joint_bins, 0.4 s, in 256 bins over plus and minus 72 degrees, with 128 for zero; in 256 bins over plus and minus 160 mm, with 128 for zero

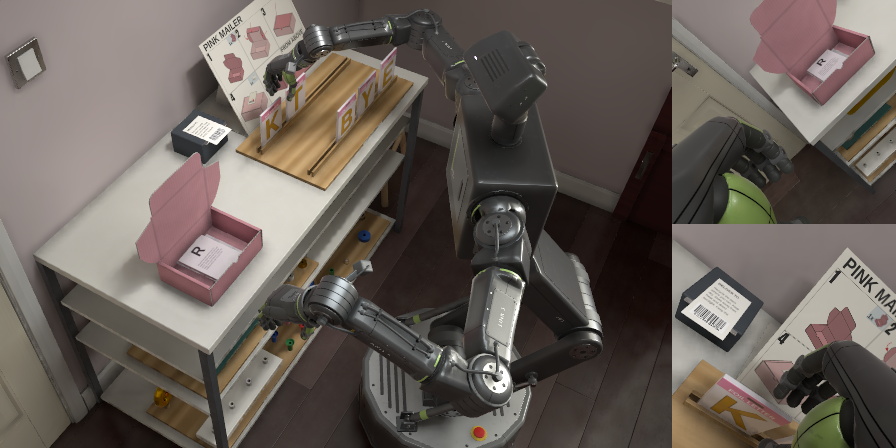R joints 80 74 -76 100 58 -73 57, 518 -446 953, 0 0 -100, 88 -47 0, 37, tips 15 21 124, 21 72 126, 4 73 126, -12 73 122, -27 75 109. L joints 67 78 -40 100 102 -82 -18, 441 376 1060, 0 0 -100, -76 65 0, 39, tips 15 -20 124, 21 -74 125, 4 -74 126, -12 -75 122, -27 -77 109. Torso joints 381. Base. Camera 393 1152 2221, -2 -67 -75, -100 -1 4

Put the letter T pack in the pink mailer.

121 141 130 112 139 145 104 96 128 128 128 128 128 128 128 127 128 128 128 128 128 128 128 128 128 128 128 128 128 128 105 128 128 128 128 128 128 128 128 128 128 128 128 128 128 128 128 128 128 128
